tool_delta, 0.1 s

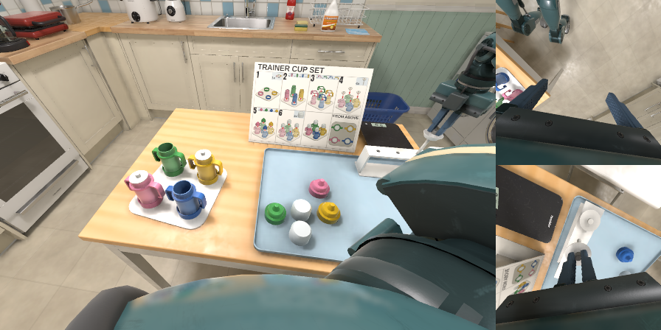R 543 337 480, 0 100 0, 49 0 -87, 11. L -429 154 -73, 0 100 0, -85 0 -53, 110. Base. Head -32 45. Camera 525, 0 71 71, 100 0 0

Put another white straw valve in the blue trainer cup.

R494498465500500500489 L500500500 B500500500
